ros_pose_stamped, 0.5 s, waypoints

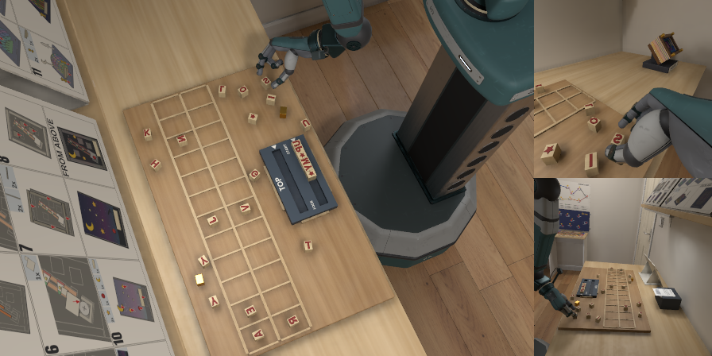R 441 -159 54, 61 24 -76, 36 -93 -1, 20, tips 15 23 124, 15 71 126, 6 44 74. Base. Camera 753 526 1206, -17 -35 -92, -92 38 2
pose: {position: {x: 0.4412, y: -0.1590, z: 0.0539}, orientation: {x: -0.922, y: -0.172, z: -0.341, w: 0.067}}
gripper: {position: 0.0198}
thumb: {thumb_x: 0.0147, thumb_y: 0.0225, thumb_z: 0.1244}
index: {index_x: 0.0153, index_y: 0.0708, index_z: 0.1255}
middle: {middle_x: 0.0065, middle_y: 0.0439, middle_z: 0.0741}
base: {forward: 0.0000, left: 0.0000, turn_left: 0.000}

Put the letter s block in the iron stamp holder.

pose: {position: {x: 0.4415, y: -0.1590, z: 0.0416}, orientation: {x: -0.922, y: -0.172, z: -0.341, w: 0.067}}
gripper: {position: 0.0115}
thumb: {thumb_x: 0.0147, thumb_y: 0.0276, thumb_z: 0.1244}
index: {index_x: 0.0153, index_y: 0.0649, index_z: 0.1256}
middle: {middle_x: 0.0064, middle_y: 0.0439, middle_z: 0.0736}
base: {forward: 0.0001, left: 0.0000, turn_left: 0.000}
